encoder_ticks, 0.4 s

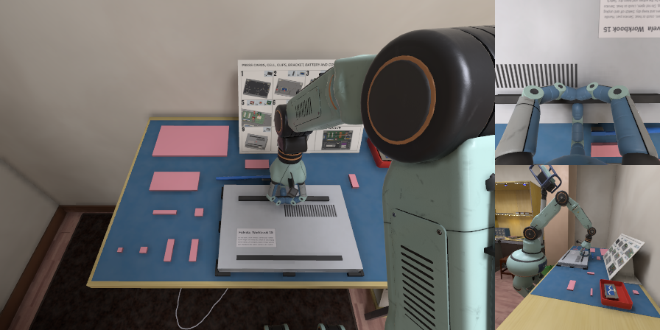R joints -12 28 103 2 55 -48, 393 106 43, -28 0 -96, 49 86 -14, 8, tips 0 -8 133, 6 1 132, -19 11 133. Torso joints 230. Base. Head 0 52. Camera 50 210 648, 62 0 -79, 0 -100 0
1908,2365,3218,2068,2679,1501,8,0,-8,133,6,1,132,-19,11,133,230,0,0,2048,2048,2640

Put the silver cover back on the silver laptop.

1908,2366,3216,2068,2683,1501,23,0,-21,133,18,10,132,-19,11,132,230,0,0,2048,2047,2640
